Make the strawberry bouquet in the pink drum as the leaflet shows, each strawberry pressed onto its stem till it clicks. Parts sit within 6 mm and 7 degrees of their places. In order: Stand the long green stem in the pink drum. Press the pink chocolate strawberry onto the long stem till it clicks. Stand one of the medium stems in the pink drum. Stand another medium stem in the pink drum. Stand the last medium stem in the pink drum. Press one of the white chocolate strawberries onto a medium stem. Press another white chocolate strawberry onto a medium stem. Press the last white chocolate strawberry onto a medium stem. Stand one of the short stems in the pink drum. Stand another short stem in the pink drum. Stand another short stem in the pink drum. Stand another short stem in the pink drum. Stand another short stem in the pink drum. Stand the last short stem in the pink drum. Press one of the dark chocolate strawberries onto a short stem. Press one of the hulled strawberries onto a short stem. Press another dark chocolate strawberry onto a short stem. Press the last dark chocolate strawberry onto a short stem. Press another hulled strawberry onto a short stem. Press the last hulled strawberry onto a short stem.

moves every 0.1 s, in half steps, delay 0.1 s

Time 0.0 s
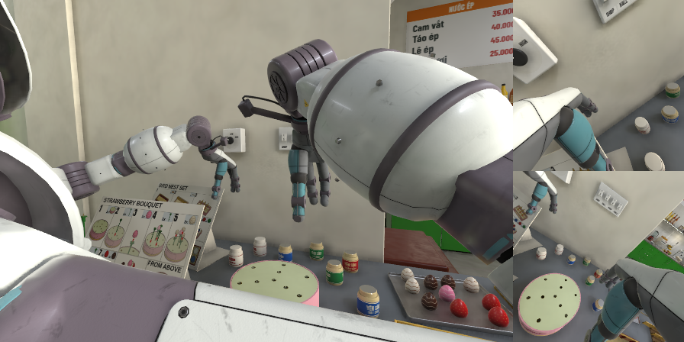C505 R525527375500600500546500589119t521486652i530630654m506630655e556535264 L471539484499600500454500411119t521513652i530370654m506370654e349523456

hold
L500502500
R500502500
Re499490492 Le497496499
Re497484486 Le497492497
Re495480482 L500500500e497490497
Re495476481 Le496490495
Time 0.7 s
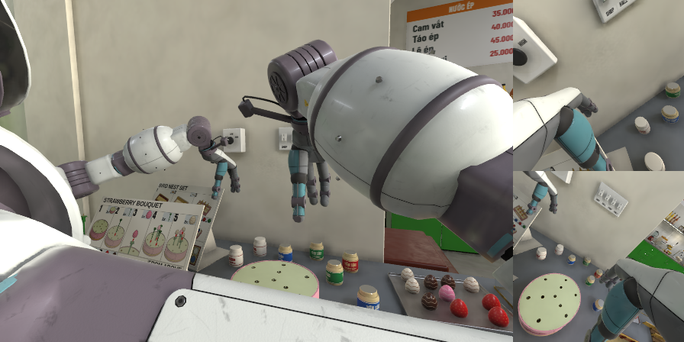C505 R525527375500600500545500589119t521486652i530630654m506630655e555533263 L471539484499600500454500411119t521513652i530370654m506370654e349522456

R500502500e494474479 L500504500e494488496
Re493468475 Le494484496
Re492464473 Le493484494
Re493458471 Le493480494
R500502500e492454469 Le493480494
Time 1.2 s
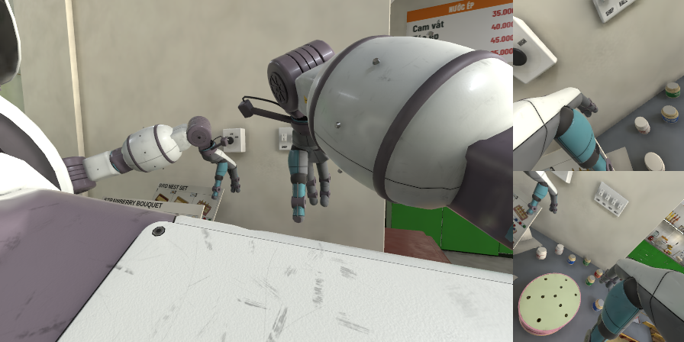C505 R525527375500600500545500589119t521486652i530630654m506630655e554526257 L471539484499600500454500411119t521513652i530370654m506370654e347518455

Re491454471 L500504500e493480494
Re491450471 Le493476492
Re491446471 Le493476492
Re493448475 Le493476492
R500502500e492454479 L498504501e495480491
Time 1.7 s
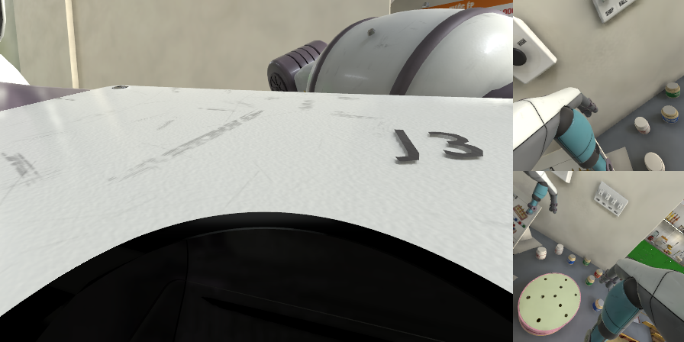C505 R525527375500600500545500589119t521486652i530630654m506630655e552513250 L471539484499600500454500411119t521513652i530370654m506370654e346512453

Re492454479 Le494478490
Re493452481 Le494472490
Re494454483 Le496472489
Re492458486 Le496474489
R500500500e493460488 Le497472486
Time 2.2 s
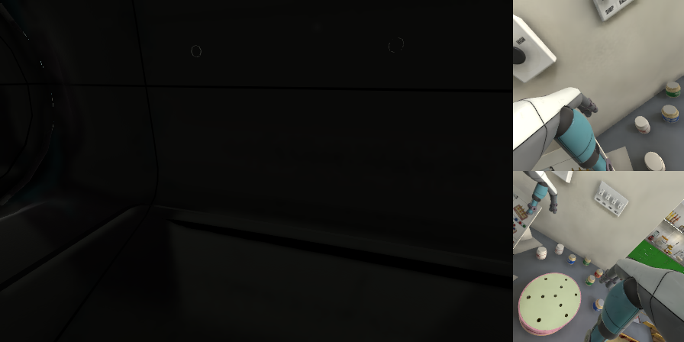C505 R525528375500600500545500589119t521486652i530630654m506630655e550502245 L470540484499600500454500411119t521513652i530370654m506370654e344506450

Re494462490 Le496468484
Re492464490 Le496466484
Re493468492 L500500500e497466482
R498500501e491470493 Le499464481
Re491474493 L500498500e498464479
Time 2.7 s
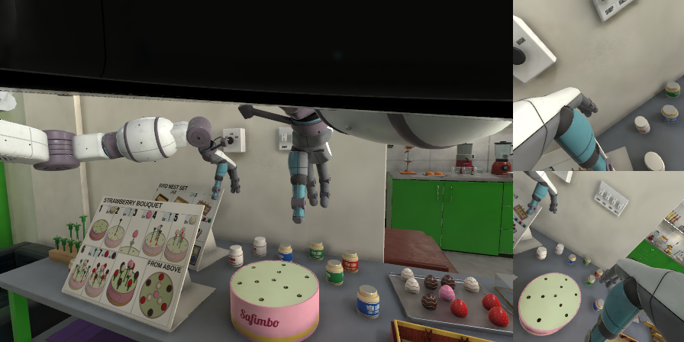C505 R525528375500600500545500589119t521486652i530630654m506630655e548493243 L471540484499600500454500411119t521513652i530370654m506370654e344497446

Re492480495 Le500472483
R499500498e494488496 L500500500e499478487
Re495492498 Le500484489
R500494500 L500494500
Re497492499 L500492500e500488494
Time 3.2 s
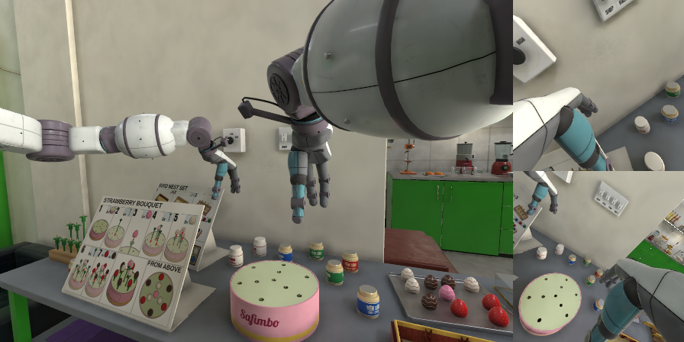C505 R525527375500600500545500589119t521486652i530630654m506630655e546488241 L471539484499600500454500411119t521513652i530370654m506370654e344490442

hold
hold
R500500500 L499502498
L500500500
hold
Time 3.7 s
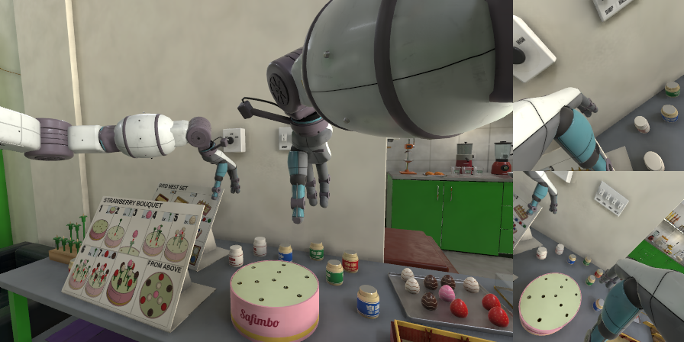C505 R525528375500600500545500589119t521486652i530630654m506630655e546487241 L471540484499600500454500411119t521513652i530370654m506370654e344489441

hold
B500499500
B500495501
B500489503
B500483504
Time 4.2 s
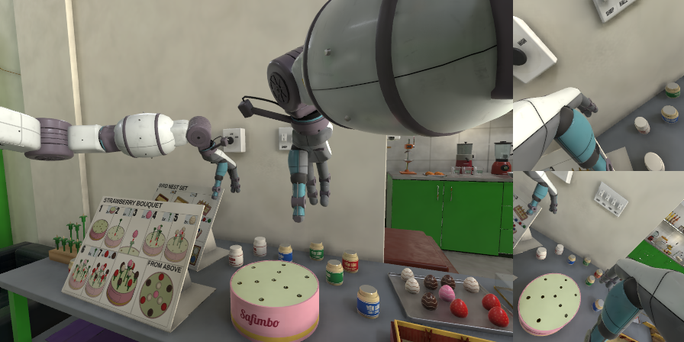C505 R526527375500600500545500589119t521486652i530630654m506630655e546487241 L471539484500600500454500411119t521513652i530370654m506370654e344489441

B500478505
B500474507
B500470508
B500467508
B501464509
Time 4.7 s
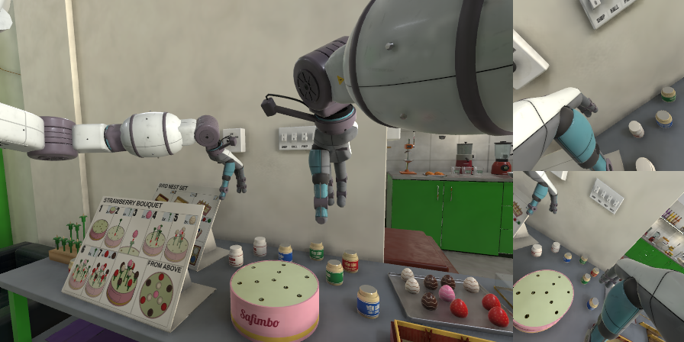C505 R537527371500600500543500590119t521486652i530630654m506630655e562487239 L479539479500600500456500410119t521513652i530370654m506370654e354489433

B501463509
B500463509
B500463509
B500465509
B500467509
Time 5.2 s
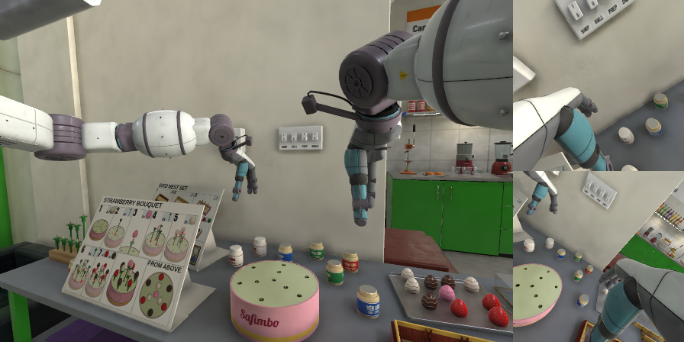C505 R551527368500600500540500592119t521486652i530630654m506630655e577487236 L490539474499600500459500409119t521513652i530370654m506370654e364489425

B500470508
B501474507
B501479505
B500484504
B500489502
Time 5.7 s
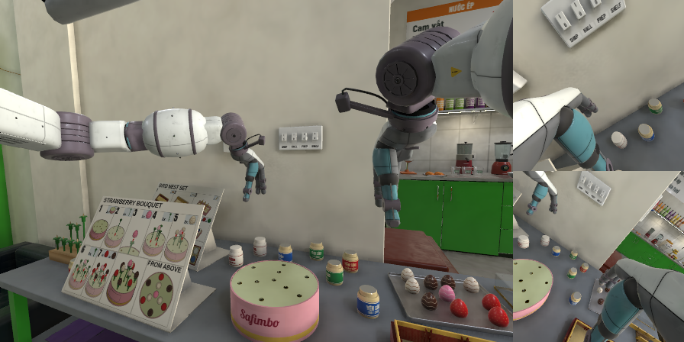C505 R562527366500600500538500593119t521486652i530630654m506630655e592487235 L498539471499600500461500408119t521513652i530370654m506370654e374489418

hold
hold
hold
hold
hold
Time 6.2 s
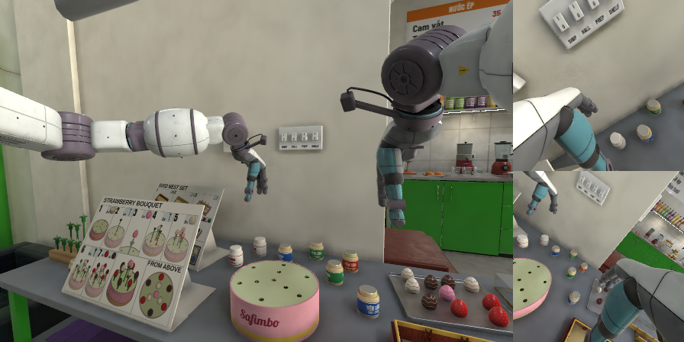C505 R563527366500600500538500593119t521486652i530630654m506630655e595487235 L499539470499600500462500408119t521513652i530370654m506370654e376489417

hold
hold
hold
hold
hold
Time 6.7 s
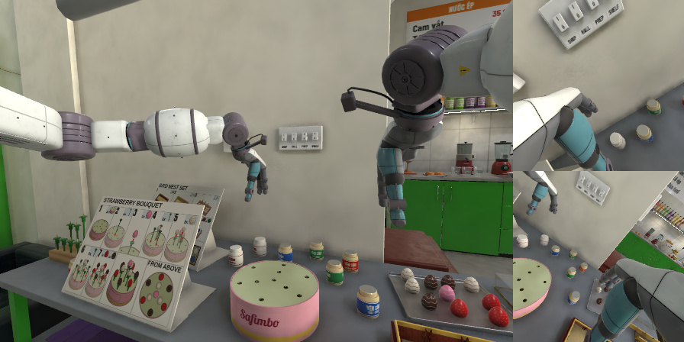C505 R563527366500600500538500593119t521486652i530630654m506630655e595487235 L499539470499600500462500408119t521513652i530370654m506370654e376489417

hold
Li501500500m501500500
Li503500500m502500500
Lm503500500
Li503499500
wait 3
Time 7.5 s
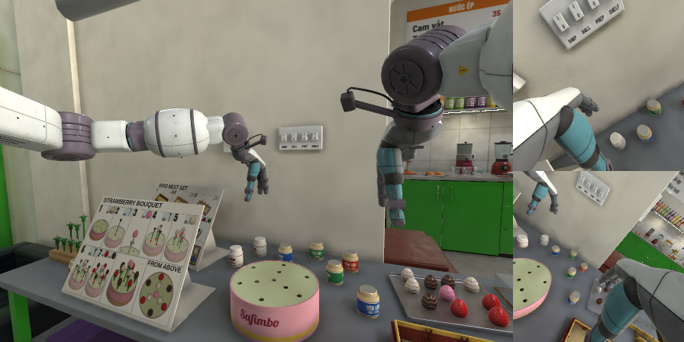C505 R563527366500600500538500593119t521486652i530630654m506630655e595487235 L499539470499600500462500408119t521514652i534370653m509370654e376489417

hold
hold
Ri501500500m501500500
Ri503500500m502500500
Rm503500500
Ri503501500
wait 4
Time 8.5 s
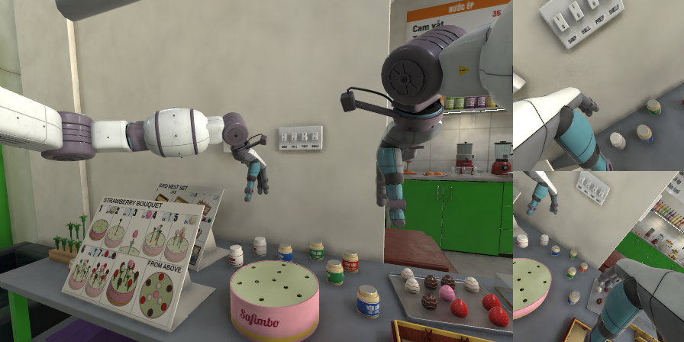C505 R563527366500600500538500593119t521486652i534630654m509630655e595487235 L499539470499600500462500408119t521514652i534370654m509370654e376489417

R498500501501500502500
R489502505502502508500
R476502511503506518500e501500504
R463502517504508530500e502498506
R450498521505510540500e502496508
R439494526506516550500e503498510
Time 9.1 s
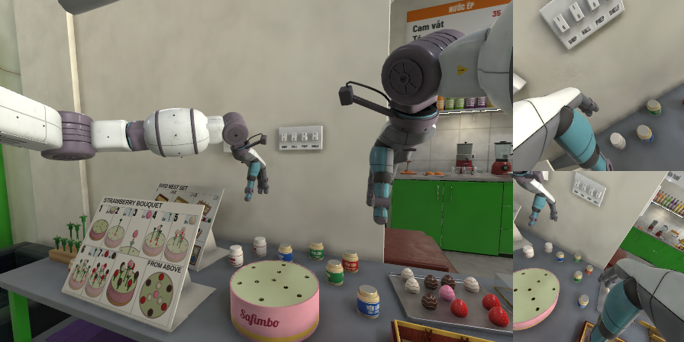C505 R554527369480598503542506591119t521486652i534630654m509630655e595487236 L499539470499600500462500408119t521514652i534370654m509370654e376489417

R430484531507520560500e502496508
R426474534506524571500e502496508
R426464538504530578500e503496510
R431452543500534585500e503494512
R441436546496536588500e503492512
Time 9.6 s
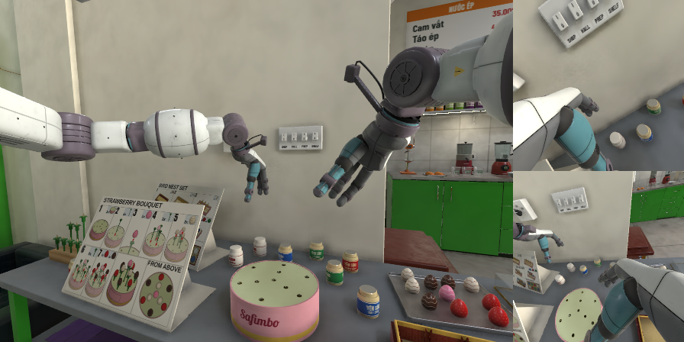C505 R535520378433572516551530581119t521486652i534630654m509630655e596487239 L499539470499600500462500408119t521514652i534370654m509370654e376489417

R456430548491538592500e503492512
R471426550488540595500e503492512
R488424553485540594500e503492512
R505428553482540590500e503492512
R519432551481538587500e503490510
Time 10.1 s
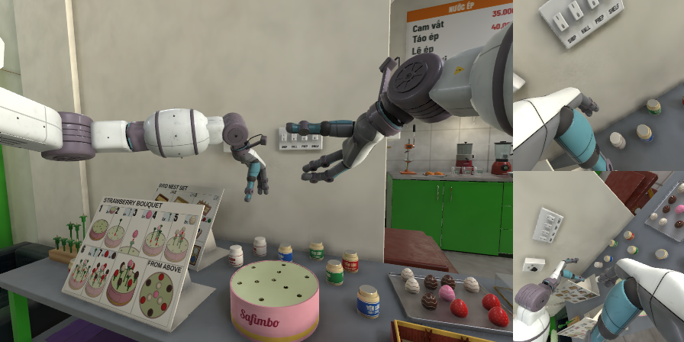C505 R526498392409505542531574559119t521486652i534630654m509630655e597486243 L499539470499600500462500408119t521514652i534370654m509370654e376489417

R528444548480536581500e503492510
R536454544482532574500e503494510
R538462539483528565500e502494508
R536472531486522554500e502494506
R532480524487518543500
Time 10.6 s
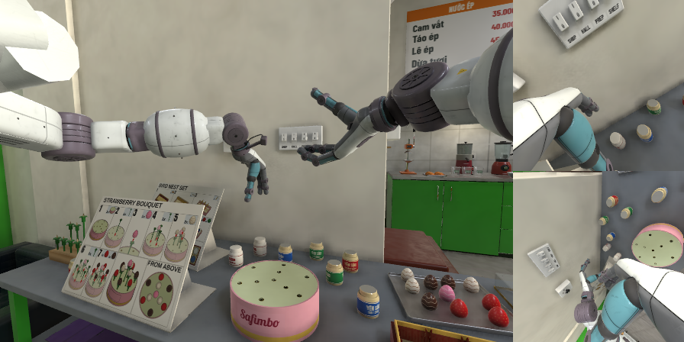C505 R536483405438461568488590541119t521486652i534630654m509630655e597484246 L499539470499600500462500408119t521514652i534370654m509370654e376489417

R523490516490514532500
R513494511495508518500
hold
R502500501
R500502500500500500500
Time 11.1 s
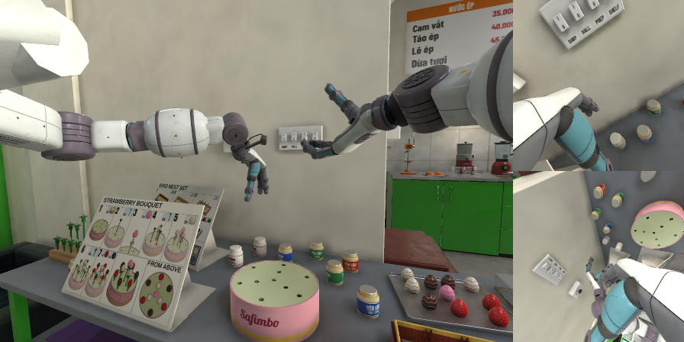C505 R541480409453454575474589538119t521486652i534630654m509630655e597484247 L499539470499600500462500408119t521514652i534370654m509370654e376489417

hold
hold
R502498499499502502500
R505496503498504507500
R513494509496506516500
R523494514493510525500e501494504
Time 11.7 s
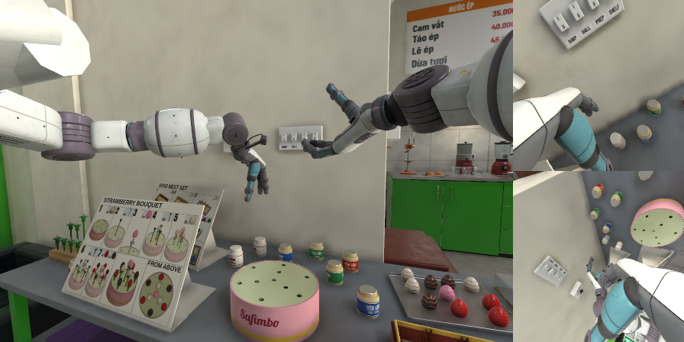C505 R542480409456453577471588537119t521486652i534630654m509630655e597483247 L499539470499600500462500408119t521514652i534370654m509370654e376489417

R532494518489514534500e502490506
R542492521487518543500e502490506
R549496525484520553500e502494508
R560496528482524561500e502492508
R569506530480528568500
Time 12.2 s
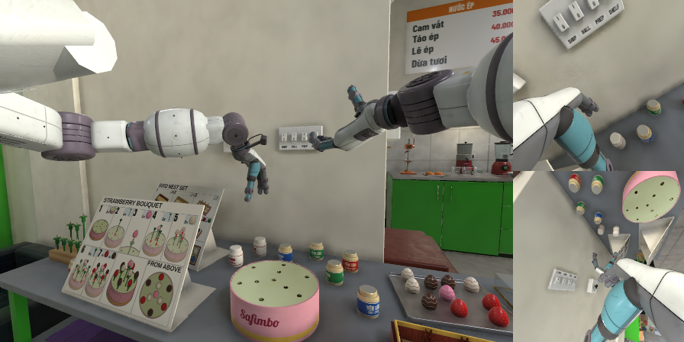C505 R554478415487451586444576534119t521486652i534630654m509630655e598482249 L499539470499600500462500408119t521514652i534370654m509370654e376489417

R579514527479532573500
R586524525477534579500
R589534520477538586500
R592544515478542590500
R590556507477544592500
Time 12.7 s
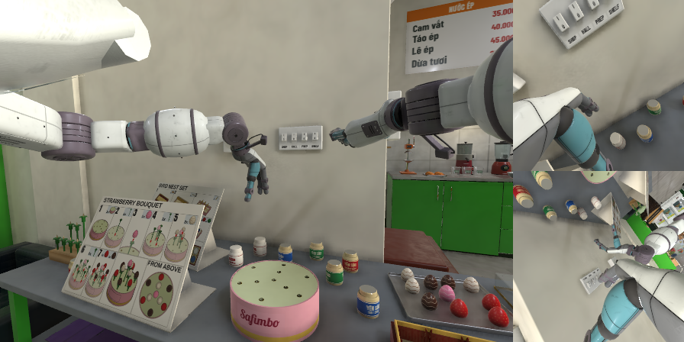C505 R579486422542480588417530547119t521486652i534630654m509630655e598479252 L499539470499600500462500408119t521514652i534370654m509370654e376489417

R587566498477546592500e503482510
R580572489479548592500e503478510
R572578481480552591500e501480512
R564578475482554589500e501482512
R551576469483554586500e501482510
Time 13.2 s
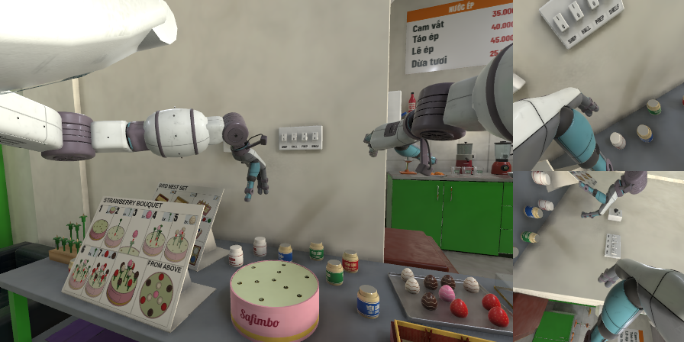C505 R601507418567545560444477579119t521486652i534630654m509630655e599475254 L499539470499600500462500408119t521514652i534370654m509370654e376489417

R543578463483556580500e501484512
R534568459484556573500e501480512
R525564455484556567500e502482506
R516554456486554560500e501484504
R511548457486550554500e500484508
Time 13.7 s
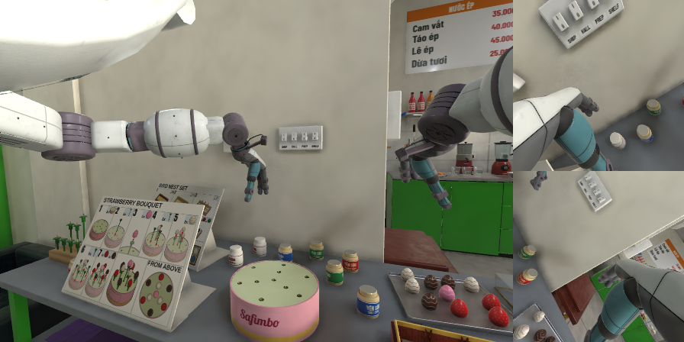C505 R610528405539589522510472595119t521486652i534630654m509630655e599471257 L499539470499600500462500408119t521514652i534370654m509370654e376489417

R505542459487546548500e500486508
R502534462488540539500e500488506
R501528468489534532500e501490502
R499518475491528526500e501490502
R498516480493522519500e501492502
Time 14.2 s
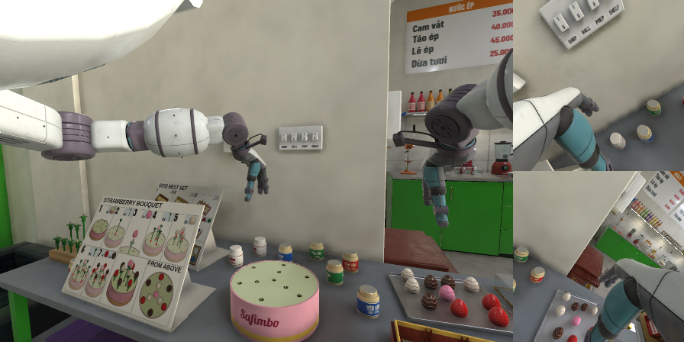C505 R609538395507600504552493585119t521486652i534630654m509630655e599467257 L499539470500600500462500408119t521514652i534370654m509370654e376489417

R499506488495516512500
R500504492
hold
R500500500
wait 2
L498482501t500498501i500503501m500503500
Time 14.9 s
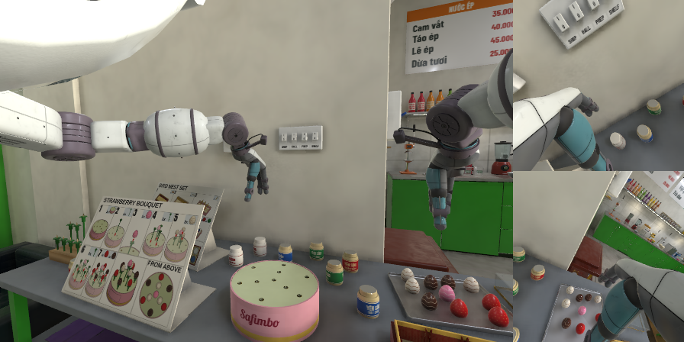C505 R608540392500600500560500580119t521486652i534630654m509630655e599466258 L499539470499600500462500408119t521514652i534370654m509370654e376489417

L494460500t500494501i500506501m500506500
L480436502t500491501i500509501m500509500
L460428505500502500500t500489501i500510500m500511500e463464502
L434432509t500489501i500510500m500511500e439464499
L412448511i500511500m500511500e421474494
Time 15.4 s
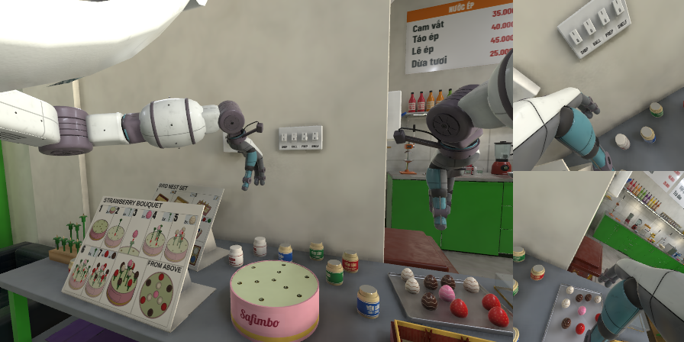C505 R609540392500600500560500580119t521486652i534630654m509630655e599466258 L493525471500600501461500408103t521504653i534381655m509381654e368482417

L396470513498502501500i500511500m500511500e409486489
L392482515t500499498i500511500m500511500e403492482
L392496515498502501500t500495499i500511500m500511500e404498476
L392506515500502500500t500492499i500511500m500511500e404500471
L392510515500502500500t500490500i500511500m500511500e406500469
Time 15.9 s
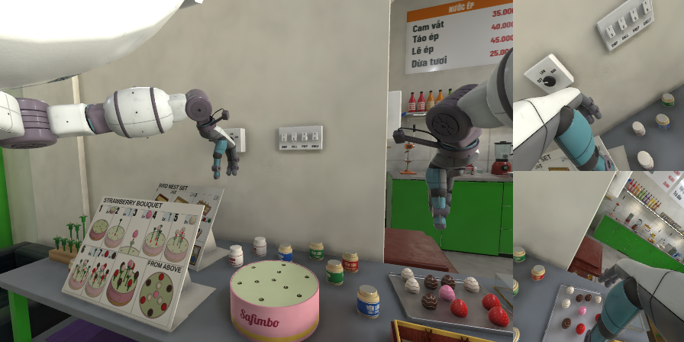C505 R608540392500600500560500580119t521486652i534630654m509630655e599466258 L466520474500600500459500409076t522495653i534398655m509398654e343480412

L391510513498502501500t500489500i500511500m500512500e409500466
L391510513498502501500t500489500i500511500m500512500e414498462
L392510515t500489500i500506500m500505500e415496458
L392510515500502500500t500489500i500506500m500505500
L391512513t500489500m500503500
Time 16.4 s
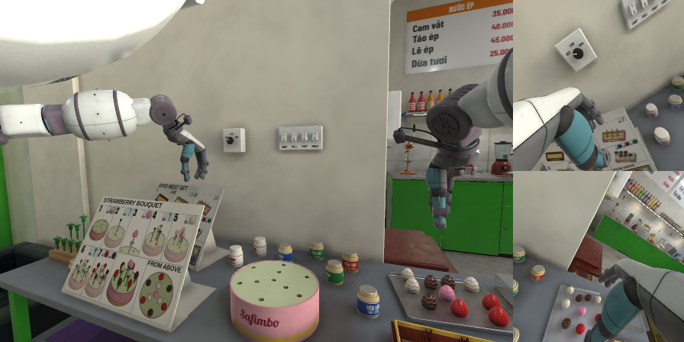C505 R608540392500600500560499580119t521486652i534630654m509630655e599466258 L440522478500600501458500409047t522481653i534413655m509413655e324479404

L391512513498502501500t500501500i500502500m500501500
L392510515498502501500t500494499i499505499m500505499
L392510515500502500500t500499500i500501500m500501500e434486450
L391512513500502500500t500495500e435486448
L391510513500502500500t500499500m500499500e442486450
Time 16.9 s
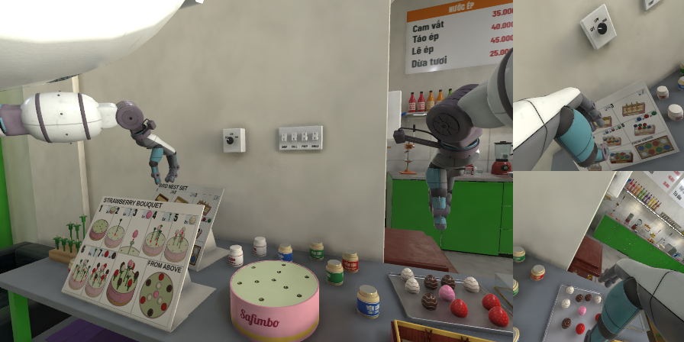C505 R608540392500600500560500580119t521486652i534630654m509630655e599466258 L412525481500600500456500410033t522471653i533418654m509418654e305478391

L391512513500502500500t500490498i500504499m500504499
L392510515500502500500t500498500i500499500m500499500
L392510515m500499500
L392512515500502500500
L393512512
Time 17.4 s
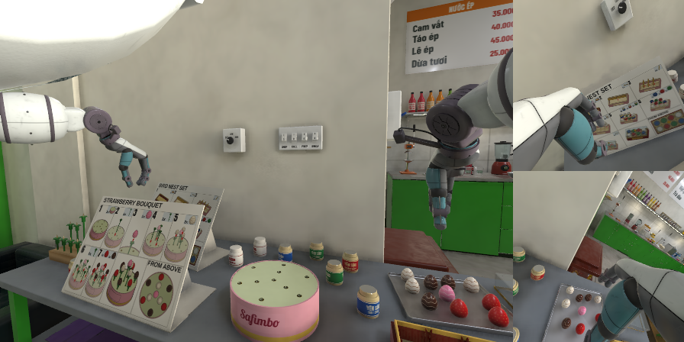C505 R608540392500600500560500580119t521486652i534630654m509630655e599466258 L383528484500600500454500411029t522467653i534418655m509417654e291475378

L391512513500502500500
L391510513
L392514515500502500500
L394520514500502500500
L396528513500502500500
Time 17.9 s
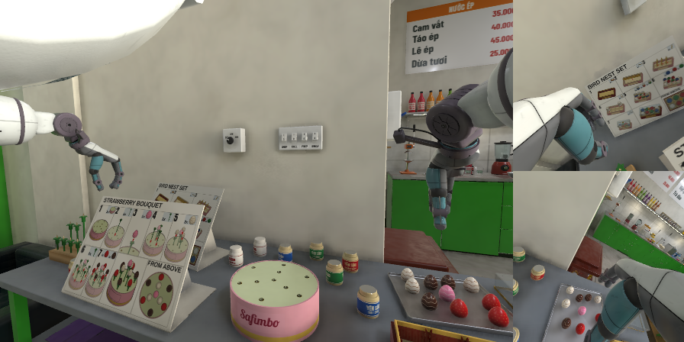C505 R608540392500600500560500580119t521486652i534630654m509630655e599466258 L354531488500600500452500412031t522468653i534417655m509416654e283473367

L399536512500502500500
L413548510
L432556509
L456558506
L478550502
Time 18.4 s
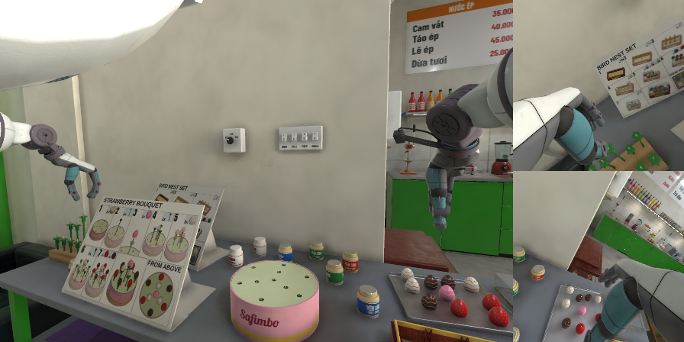C505 R608540392500600500560500580119t521486652i534630654m509630655e599466258 L330542491500600500451500413031t522468653i534417655m509416654e280473362

L492528500
L498510499501502502500
hold
L502500499500500500500
L502502501
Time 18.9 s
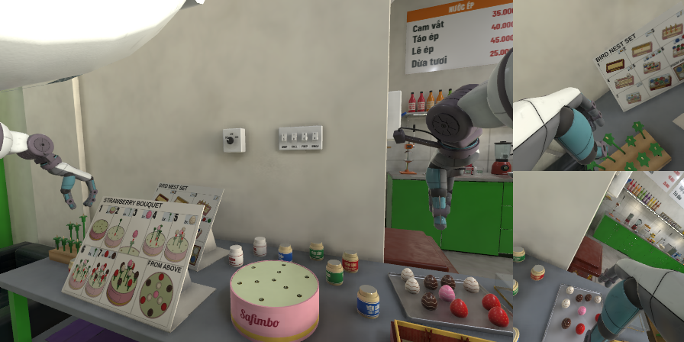C505 R608540392500600500560500580119t521486652i534630654m509630655e599466258 L327549491500600500450500413031t522468653i534417655m509416654e280474363

L502516501e504496505
L502532501
L502544501
L502556499t500498500i500502500m500501500
L502546501t500495500i500505500m500504500
